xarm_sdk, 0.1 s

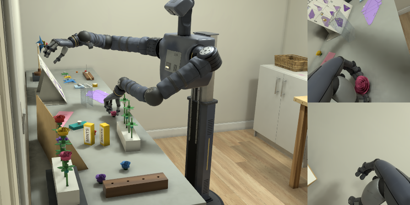R 686 -279 383, 64 -6 -77, 75 28 60, 50, tips 15 14 124, 24 79 126, 6 79 125, -10 40 66, -22 39 60. L 326 -285 31, 0 0 -100, -25 97 0, 42, tips 15 -13 124, 24 -70 125, 6 -70 125, -10 -40 66, -22 -39 59. Base. Camera 1362 1549 732, -56 -77 -29, -81 58 2
right.set_servo_cartesian([686.0, -279.1, 383.5, 141.7, 12.7, 100.6])
right.set_gripper_position(440)
right.move_thumb(15.0, 14.3, 124.2)
right.move_index(23.7, 79.0, 125.6)
right.move_middle(6.1, 79.0, 125.4)
right.move_ring(-10.0, 40.3, 66.1)
right.move_little(-21.5, 39.2, 59.6)
left.set_servo_cartesian([326.1, -284.7, 31.2, -179.9, -0.1, -165.8])
left.set_gripper_position(370)
left.move_thumb(15.3, -13.2, 124.3)
left.move_index(24.1, -69.9, 125.3)
left.move_middle(5.8, -70.2, 125.4)
left.move_ring(-10.0, -40.1, 65.6)
left.move_little(-21.6, -38.9, 59.5)
base.move(0.0, 0.0, 0.0)

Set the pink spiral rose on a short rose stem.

right.set_servo_cartesian([686.0, -279.0, 383.6, 141.7, 12.7, 100.6])
right.set_gripper_position(439)
right.move_thumb(15.1, 14.4, 124.3)
right.move_index(23.7, 79.1, 125.6)
right.move_ring(-10.1, 40.3, 66.2)
right.move_little(-21.2, 39.2, 59.7)
left.set_servo_cartesian([328.6, -282.3, 48.8, -179.9, -0.1, -165.0])
left.set_gripper_position(228)
left.move_thumb(15.4, -17.9, 123.7)
left.move_index(23.9, -69.5, 124.9)
left.move_middle(5.8, -68.7, 125.0)
left.move_ring(-10.0, -40.1, 64.6)
left.move_little(-21.0, -39.4, 57.9)
